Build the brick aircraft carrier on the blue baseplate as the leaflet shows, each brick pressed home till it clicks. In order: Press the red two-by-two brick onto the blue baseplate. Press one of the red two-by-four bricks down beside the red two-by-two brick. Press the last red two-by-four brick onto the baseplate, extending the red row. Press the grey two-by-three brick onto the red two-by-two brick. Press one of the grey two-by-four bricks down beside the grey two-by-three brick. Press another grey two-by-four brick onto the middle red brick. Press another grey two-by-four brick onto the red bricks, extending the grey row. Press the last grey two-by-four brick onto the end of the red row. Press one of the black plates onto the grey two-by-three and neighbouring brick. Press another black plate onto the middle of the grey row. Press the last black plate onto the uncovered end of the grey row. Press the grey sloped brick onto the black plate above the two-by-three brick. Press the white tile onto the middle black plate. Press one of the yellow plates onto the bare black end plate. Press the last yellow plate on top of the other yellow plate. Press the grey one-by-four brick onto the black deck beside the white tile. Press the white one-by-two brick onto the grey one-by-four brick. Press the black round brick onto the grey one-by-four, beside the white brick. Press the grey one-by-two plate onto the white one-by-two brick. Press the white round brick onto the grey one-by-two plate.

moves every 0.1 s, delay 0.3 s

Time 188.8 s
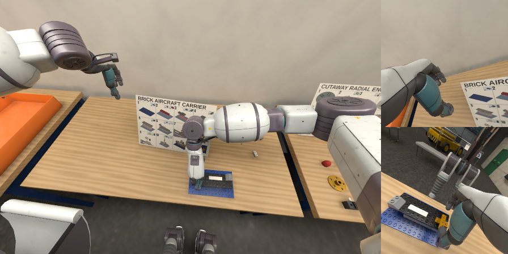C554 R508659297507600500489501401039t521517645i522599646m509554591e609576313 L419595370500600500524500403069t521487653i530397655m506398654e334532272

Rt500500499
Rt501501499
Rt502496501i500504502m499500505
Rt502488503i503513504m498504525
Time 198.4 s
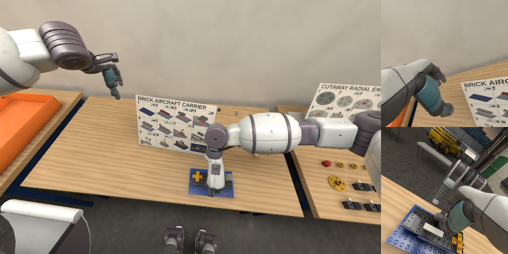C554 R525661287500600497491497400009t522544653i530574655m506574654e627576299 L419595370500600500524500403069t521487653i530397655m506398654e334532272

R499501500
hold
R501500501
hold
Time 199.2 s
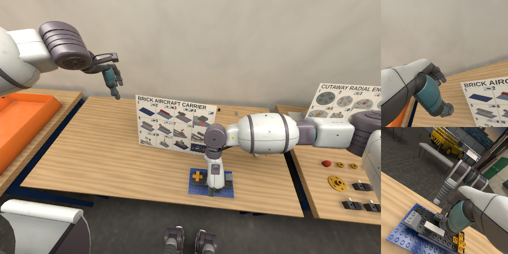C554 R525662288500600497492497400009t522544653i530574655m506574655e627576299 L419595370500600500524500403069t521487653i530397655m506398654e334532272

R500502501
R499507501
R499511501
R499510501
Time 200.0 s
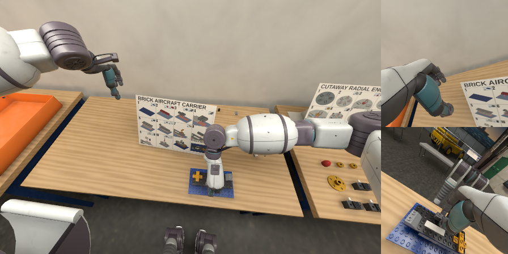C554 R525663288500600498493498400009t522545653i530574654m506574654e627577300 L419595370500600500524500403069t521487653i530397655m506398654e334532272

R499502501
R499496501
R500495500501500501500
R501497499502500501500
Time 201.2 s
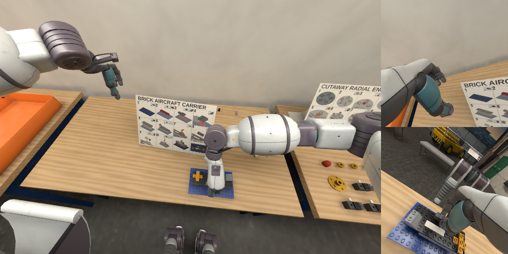C554 R526662287500600499493499400009t521545653i529574655m505575654e628577298 L419595370500600500524500403069t521487653i530397655m506398654e334532271

R498500501
R499500502
R501500501
R501501500
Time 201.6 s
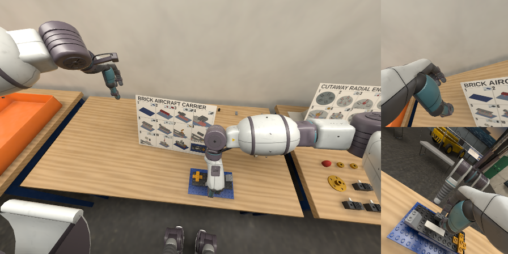C554 R525663287500600499493499400009t521545653i529574655m505575654e627577299 L419595370500600500524500403069t521487653i530397655m506398654e334532272

R500506499
R499511500
R499511500
R500511500
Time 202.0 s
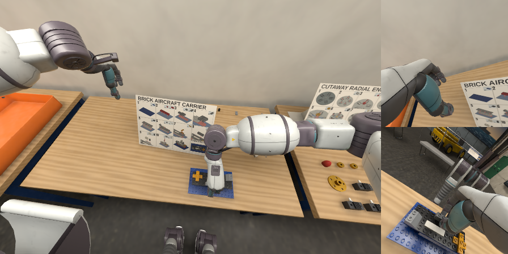C554 R525663288500600500493500400009t521545653i529574655m505575654e627577299 L419595370500600500524500403069t521487653i530397655m506398654e334532272

hold
hold
R500503500
R500496500e500496502
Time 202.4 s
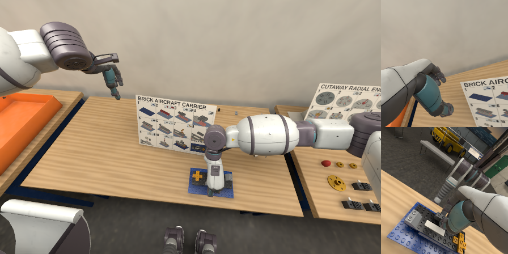C554 R525663288500600500493500400009t522545653i529575655m505575654e627577299 L419595370500600500524500403069t521487653i530397655m506398654e334532272

R499496500500502500500
R499498500501503500500
R500502499
R500502499
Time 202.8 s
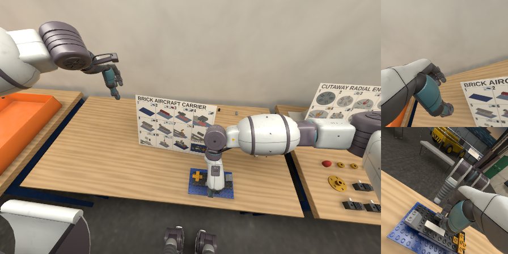C554 R525662287500600500491500400009t521545653i529574655m505575654e627576299 L419594369500600500524500403069t521487653i530397655m506398654e334532271

R500501499
R500500499
R499500500
R499500501
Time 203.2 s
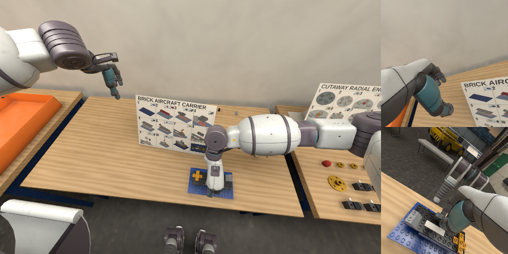C554 R525663287500600501490501401009t521545653i529574655m505575654e628576299 L419594370500600500524500403069t521487653i530397655m506398654e334532272

R500500502
R501500502
R502500500
R502501499
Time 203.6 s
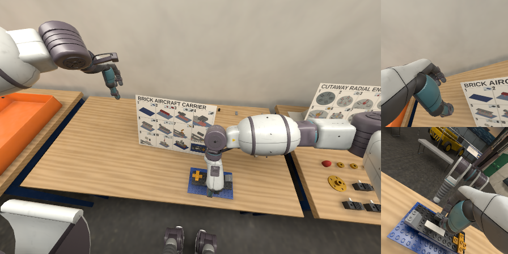C554 R525663287500600501490501401009t521545653i529574655m505575654e628576299 L419595370500600500524500403069t521487653i530397655m506398654e334532272

R500501498
R499502499
R499507500
R499512501
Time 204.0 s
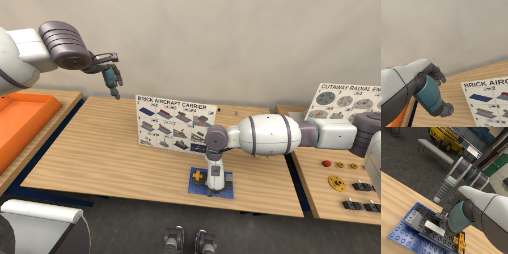C554 R525663287500600501490501401009t521545653i529574655m505575654e628576298 L419595370500600500524500403069t521487653i530397655m506398654e334532271

R499513501
hold
hold
hold
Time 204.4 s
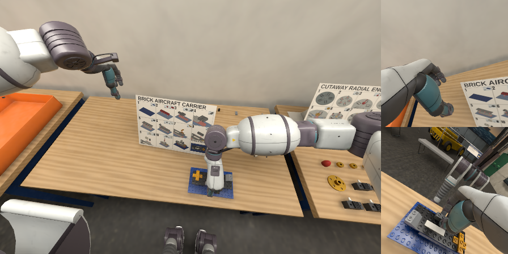C554 R525663288500600501490501401009t522545653i529575655m505575654e628577299 L419595370500600500524500403069t521487653i530397655m506398654e334532272

R499504501
R499496501
R499493501
R500491500
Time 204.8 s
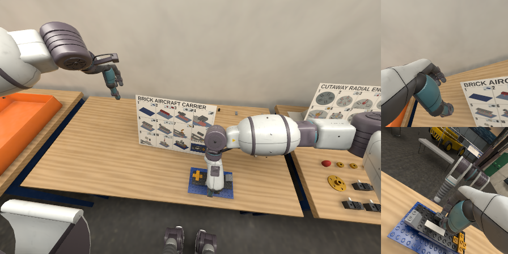C554 R525663288500600501490501400009t522545653i529574655m505575654e628577299 L419595370500600500524500403069t521487653i530397655m506398654e334532272

R500492499
R500492500
R500494500
hold
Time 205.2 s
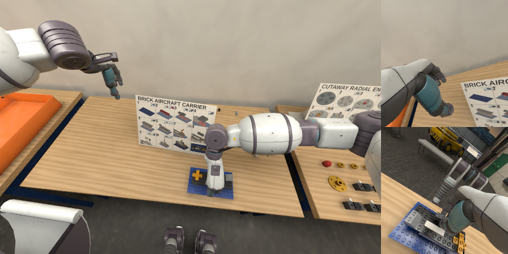C554 R525660287500600501490501401009t521545653i529574655m505575654e628575298 L419594370500600500524500403069t521487653i530397655m506398654e334532271

hold
hold
R500503500
R500506500
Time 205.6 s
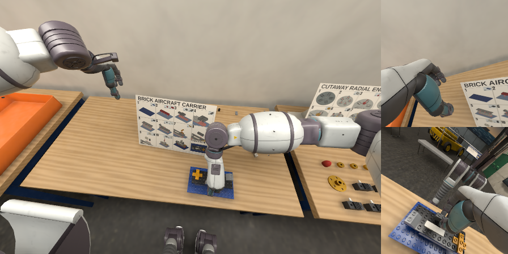C554 R525659287500600501490501401009t521545653i529574655m505575654e628575298 L419595370500600500524500403069t521487653i530397655m506398654e334532271

R500506499
R500505500
R500504500
R500503500
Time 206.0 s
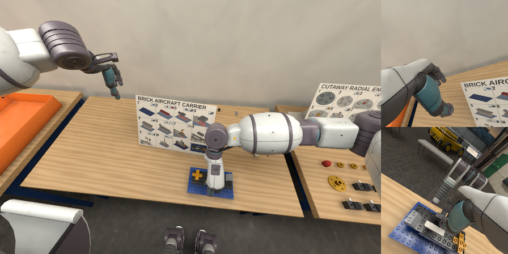C554 R525661287500600501490500401009t521545653i529574655m505575654e628576298 L419595370500600500524500403069t521487653i530397655m506398654e334532271

R500502500501500501500
hold
hold
hold
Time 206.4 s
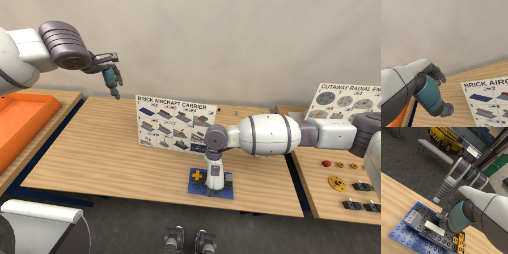C554 R525662287499600501490501401009t521545653i529574655m505575654e628577298 L419595370500600500524500403069t521487653i530397655m506398654e334532271

R500501500
R500502500
R500502500
R500501500
R500501500
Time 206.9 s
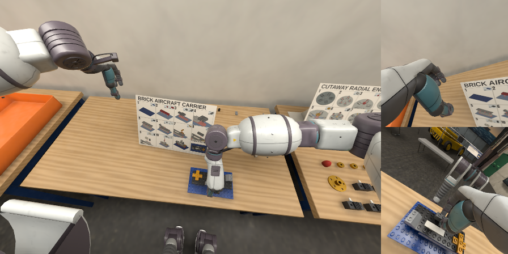C554 R525663288499600501490501401009t521545653i529574655m505575654e628577298 L419595370500600500524500403069t521487653i530397655m506398654e334532271

hold
hold
R500499500
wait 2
R500500500
R500501500t502518494i500488496m501494498
Rt500503499i500498499m500499499
R500502500t500499500i500501500m500501500
hold
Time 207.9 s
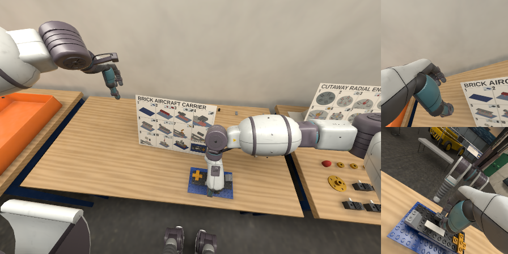C554 R525663288499600501490501401010t521544653i529575655m505575655e628577298 L419595370500600500524500403069t521487653i530397655m506398654e334532272

Rt500499500i500501500m500501500
Ri500501500m500501500
Rt500497500i500503500m500504500
Rt500496500i500503500
Rm500502500
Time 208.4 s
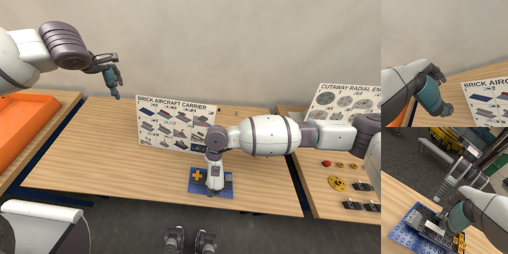C554 R525663288499600501490501401014t521542653i529577655m505577655e628577298 L419595370500600500524500403069t521487653i530397655m506398654e334532272

R500500500i499500500m500499500
Rt500497500i500499500
hold
hold
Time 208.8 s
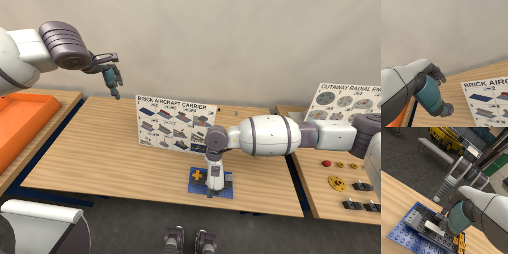C554 R525663288499600501490501401019t521540653i529579655m505579655e628577298 L419595370500600500524500403069t521487653i530397655m506398654e334532272

hold
R500496500t501499500
R500489500
R499484498t500499500
R498482493500500499500
R497485488499500499500t500500501i501500500
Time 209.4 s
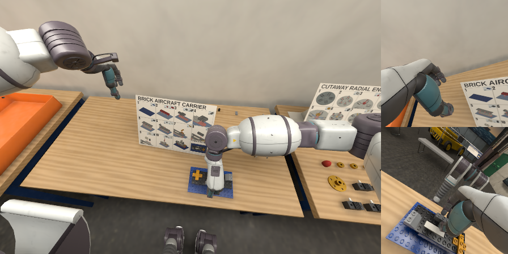C554 R525662287499600501490501401020t521538653i529579655m505578654e629576298 L419595370500600500524500403069t521487653i530397655m506398654e334532271

R496495488
R497505491
R498508496
R500508500m501500500
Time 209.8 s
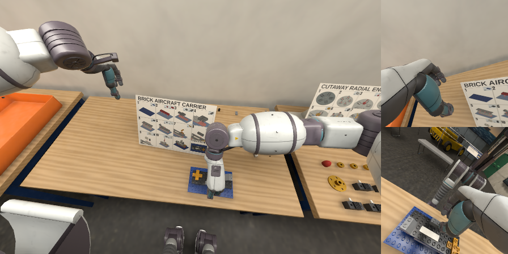C554 R524655284500600501490501401021t522537653i529579655m505578654e629575298 L419595370500600500524500403069t521487653i530397655m506398654e334532272

R500511501
R500513501
R499515500
R500517499
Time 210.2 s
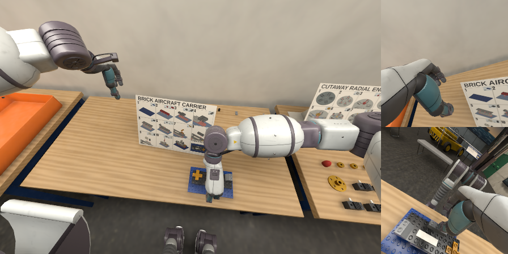C554 R523658283500600501490501401020t521538654i530579655m506578654e628577298 L419595370500600500524500403069t521487653i530397655m506398654e334532271

R500517499t499498501
R500515499
R500511499t498497501
R500505498
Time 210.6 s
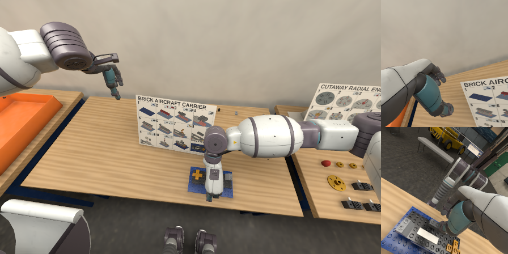C554 R523659284500600504490504401019t522539653i530579655m506578654e628577299 L419595370500600500524500403069t521487653i530397655m506398654e334532272

R500498499e498497503
R500494500
R500494500
Rt501501500
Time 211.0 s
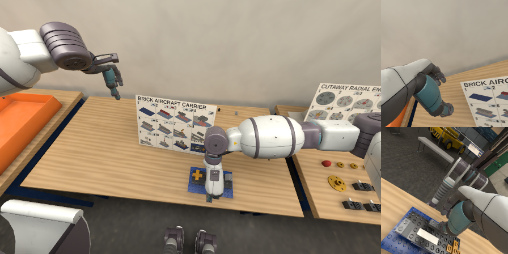C554 R523658283500600503490503401021t522537653i530579655m506578654e628576298 L419595369500600500524500403069t521487653i530397655m506398654e334532272

hold
hold
R505494504500505499500t500498500i500502500m500502500
R511489508500510499500t500497500i500503500m500504500
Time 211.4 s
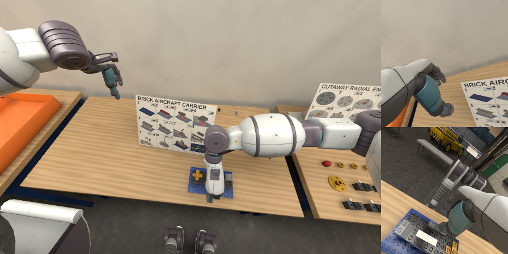C554 R523657282500600501490501401021t521537654i530579655m506578654e628575299 L419594370500600500524500403069t521487653i530397655m506398654e334532271

R520488514500515500500
R527490518500517501500
R533492523500518501500
R536495525500518500500
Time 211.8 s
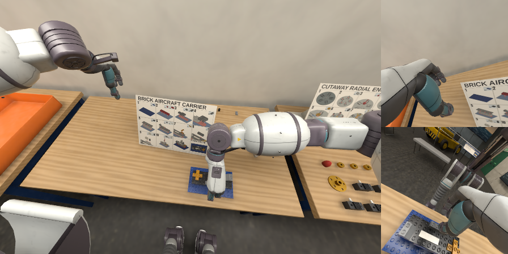C554 R527653285501600501480501402025t521535654i530581655m506581654e635572293 L419595370500600500524500403069t521487653i530397655m506398654e334532271

R537498527500518500500
R538499528500518500500
R539500528500518500500
R540502528500518500500e519487471
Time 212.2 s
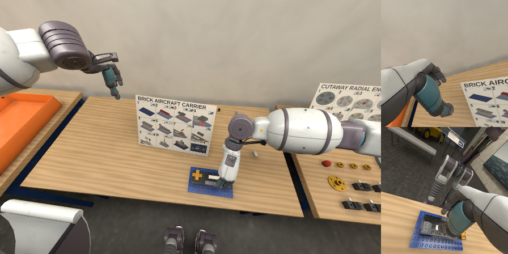C554 R541650295500600501455501411027t521534654i530581655m506582655e649566278 L419594370500600500524500403069t521487653i530397655m506398654e334532271

R539503528500518500500e516488474
R539504529500518499500e513491476
R539506529501518499500e511494478
R539508528501518500500e509495480
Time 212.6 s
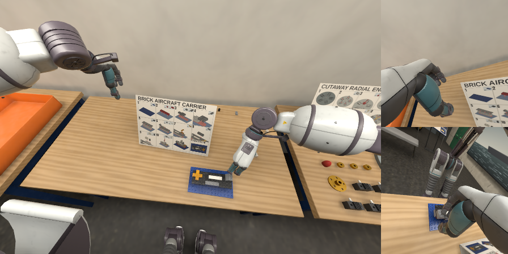C554 R557650307500600500432500426027t521534654i530581655m506582655e657561266 L419594370500600500524500403069t521487653i530397655m506398654e334532271

R538511527500518500500
R537511527500518500500
R535517524501518499500
R532519522501518499500
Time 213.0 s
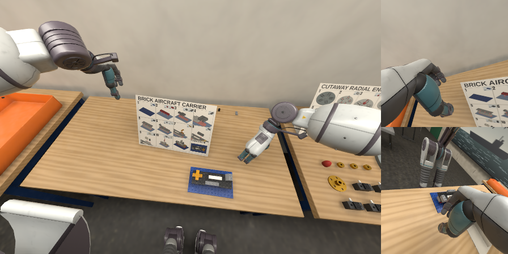C554 R574653319500600500415500447027t521534654i530581655m506582655e661559257 L419595370500600500524500403069t521487653i530397655m506398654e334531271

R526522518501517500500
R518525513500514500500
R510523507501509499500
R503518503501504499500
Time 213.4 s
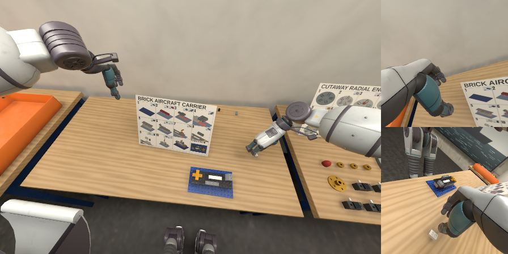C554 R589660330500600500404500472027t521534654i530581655m506582655e662560253 L419595370500600500524500403069t521487653i530397655m506398654e334532272

R500510501
R499504500
hold
hold
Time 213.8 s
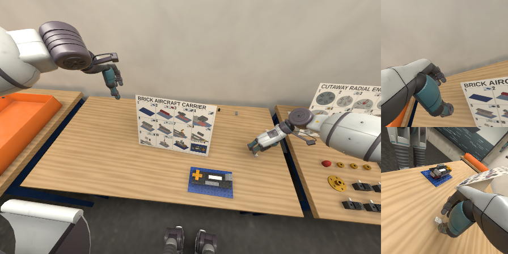C554 R593669333500600500401500483027t521534654i530581655m506582655e661563253 L419595370500600500524500403069t521487653i530397655m506398654e334532272

R499503495
R498507492500500501500
R498512494
R499515498t500504500i500497500m500498500
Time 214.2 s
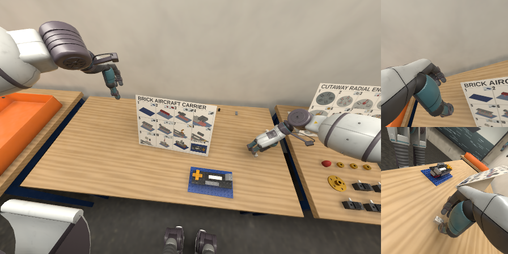C554 R592669333500600500401500483027t521534654i530581655m506582655e662563253 L419595370500600500524500403069t521487653i530397655m506398654e334532272

R499513500t500507500i500494500m500495500
R500509500i500494500
R500504500t500506500i500494500m500495500
Rt500506500i500494500m500495500
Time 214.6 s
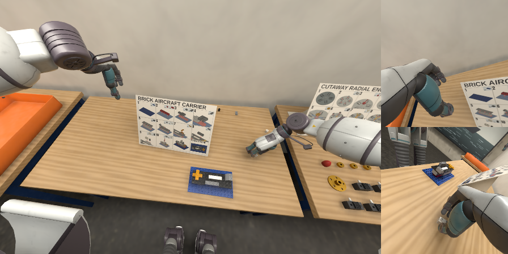C554 R592674331499600500401500483025t521536654i530580655m506581655e661565253 L419595370500600500524500403069t521487653i530397655m506398654e334532272

R500500500t500501500i500496500m500495500
Ri500499499m500495500
Rt501509498i500494498m500498499
Rt502521493i499487495m500496497
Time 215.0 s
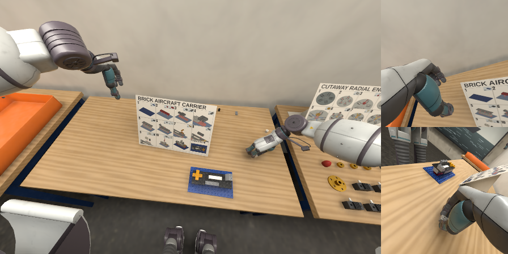C554 R592676331499600500401500483013t521542654i530574656m506575655e661566254 L419595370500600500524500403069t521487653i530397655m506398654e334532272

Rt503531488i499481493m500493496
Rt504531487i499479492m500491496
R500499500t504530488
R499491500500499500500e502493500
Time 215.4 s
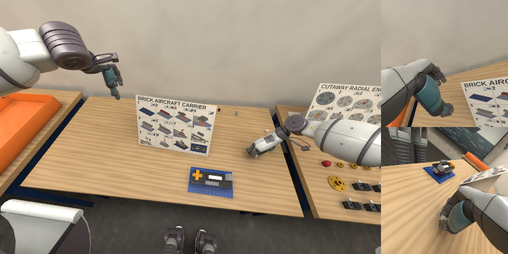C554 R592676331500600500401500483010t521543654i530573655m506574654e661566253 L419595370500600500524500403069t521487653i530397655m506398654e334532272

R497482498500497500500t504529489m501490496
R491473494500492500500
R484470489500487500500
R476471484499484500500
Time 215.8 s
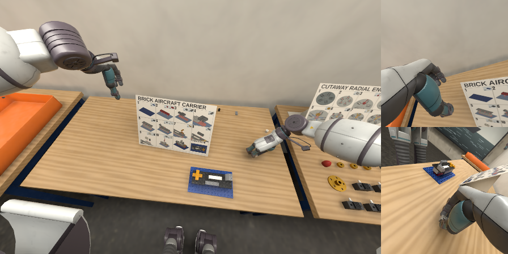C554 R591673331500600501402500482009t521544653i530573655m506574654e661563253 L419595370500600500524500403069t521487653i530397655m506398654e334532271

R471476480499483500500
R467481478499482500500
R465484477499482501500
R464487476499482501500e493500518
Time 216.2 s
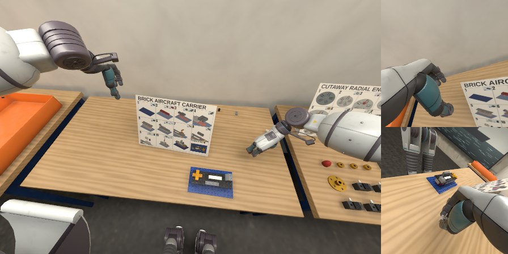C554 R584661325500600501407500463009t521544653i530573655m506574654e662560255 L419595370500600500524500403069t521487653i530397655m506398654e334532272

R464490475499482500500e491501521
R463491475499482500500e489504523
R462493474498482501500e487506525
R463495475499482501500
